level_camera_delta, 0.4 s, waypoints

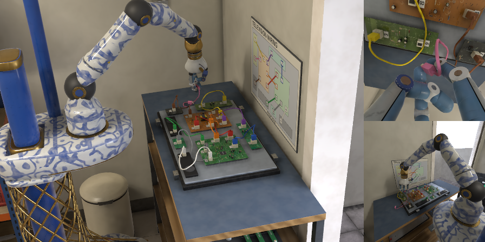R 10 924 1942, 4 99 14, -99 3 13, 15, tips 0 27 99, 12 5 150, -4 -6 142. Base. Camera 1053, -3 49 87, 100 6 0

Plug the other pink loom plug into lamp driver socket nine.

R494507547521549511485t500500500i488493493m504505500 B500500500
